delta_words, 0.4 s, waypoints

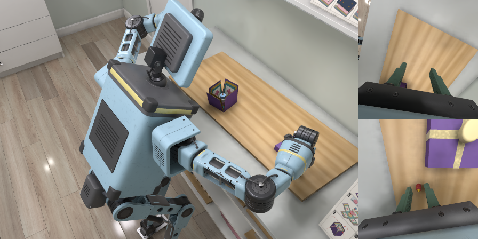R 381 1224 908, 0 100 0, 72 0 69, 30. L 9 1094 1600, 2 100 1, 73 -1 69, 57. Base. Camera 1267, -6 70 71, 100 8 0

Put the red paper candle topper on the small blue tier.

R down 8 tipaway 0 L right 0 tipaway 0 B500500500
